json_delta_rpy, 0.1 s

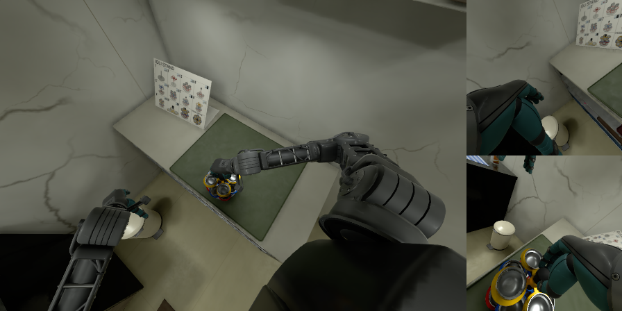R 391 -193 1011, 0 1 -100, 95 31 0, 22, tips 12 29 124, 24 64 124, 6 67 124, -10 43 55. L 527 102 1107, 0 0 -100, -100 0 0, 96, tips 15 12 123, 21 -106 124, 4 -106 125, -13 -107 122. Base. Camera 201 -48 1673, 29 -35 -89, -76 -65 0

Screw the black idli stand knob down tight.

{"right": {"rotation": {"roll": 0.0, "pitch": -0.1, "yaw": -3.6}, "grip": 0.07}}
